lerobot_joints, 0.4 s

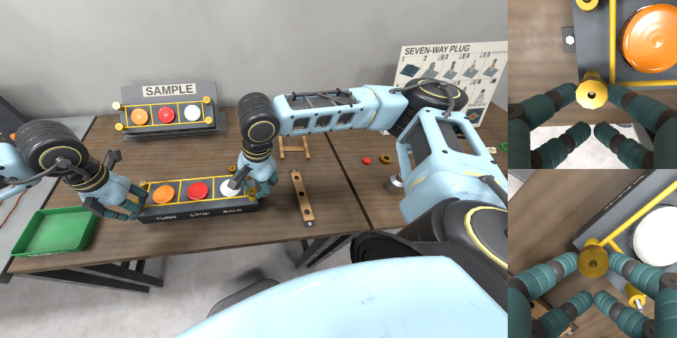R joints 85 52 -87 129 88 -92 45, 358 -145 97, 0 0 -100, 85 53 0, 21, tips 18 -18 131, 19 19 131, -19 8 128, -19 -7 128. L joints 96 50 -98 116 -88 85 -45, 422 164 97, 0 0 -100, -35 -94 0, 21, tips 18 18 131, 19 -19 131, -19 -9 128, -19 9 128. Torso joints 687. Base. Camera 120 -31 528, 54 -24 -80, -41 -91 0
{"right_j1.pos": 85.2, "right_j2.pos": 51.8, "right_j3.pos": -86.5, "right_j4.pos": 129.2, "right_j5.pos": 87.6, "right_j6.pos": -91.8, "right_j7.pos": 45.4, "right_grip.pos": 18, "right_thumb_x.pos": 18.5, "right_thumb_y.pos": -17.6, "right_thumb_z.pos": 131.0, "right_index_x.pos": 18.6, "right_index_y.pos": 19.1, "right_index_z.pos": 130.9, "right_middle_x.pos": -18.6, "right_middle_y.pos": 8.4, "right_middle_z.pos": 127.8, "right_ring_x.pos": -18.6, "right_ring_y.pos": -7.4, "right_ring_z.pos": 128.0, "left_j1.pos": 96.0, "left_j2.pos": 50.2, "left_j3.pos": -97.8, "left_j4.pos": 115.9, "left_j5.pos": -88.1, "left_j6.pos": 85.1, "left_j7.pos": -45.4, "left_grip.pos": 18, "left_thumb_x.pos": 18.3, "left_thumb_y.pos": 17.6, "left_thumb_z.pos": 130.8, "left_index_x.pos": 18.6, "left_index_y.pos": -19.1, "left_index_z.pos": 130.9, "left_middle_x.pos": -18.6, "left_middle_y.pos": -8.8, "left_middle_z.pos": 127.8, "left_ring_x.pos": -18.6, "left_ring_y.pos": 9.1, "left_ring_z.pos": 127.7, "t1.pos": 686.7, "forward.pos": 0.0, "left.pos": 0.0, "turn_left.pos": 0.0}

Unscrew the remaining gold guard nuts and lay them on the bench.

{"right_j1.pos": 85.6, "right_j2.pos": 47.1, "right_j3.pos": -87.1, "right_j4.pos": 125.9, "right_j5.pos": 87.3, "right_j6.pos": -91.5, "right_j7.pos": -19.5, "right_grip.pos": 5, "right_thumb_x.pos": 18.5, "right_thumb_y.pos": -11.0, "right_thumb_z.pos": 129.0, "right_index_x.pos": 18.6, "right_index_y.pos": 8.6, "right_index_z.pos": 127.9, "right_middle_x.pos": -18.6, "right_middle_y.pos": 7.7, "right_middle_z.pos": 127.6, "right_ring_x.pos": -18.6, "right_ring_y.pos": -6.8, "right_ring_z.pos": 127.8, "left_j1.pos": 95.3, "left_j2.pos": 46.1, "left_j3.pos": -97.5, "left_j4.pos": 113.6, "left_j5.pos": -87.9, "left_j6.pos": 84.9, "left_j7.pos": 22.8, "left_grip.pos": 5, "left_thumb_x.pos": 18.5, "left_thumb_y.pos": 10.1, "left_thumb_z.pos": 128.1, "left_index_x.pos": 18.6, "left_index_y.pos": -9.1, "left_index_z.pos": 127.9, "left_middle_x.pos": -18.6, "left_middle_y.pos": -8.3, "left_middle_z.pos": 127.6, "left_ring_x.pos": -18.6, "left_ring_y.pos": 8.6, "left_ring_z.pos": 127.6, "t1.pos": 689.1, "forward.pos": -0.1, "left.pos": 0.0, "turn_left.pos": 0.0}
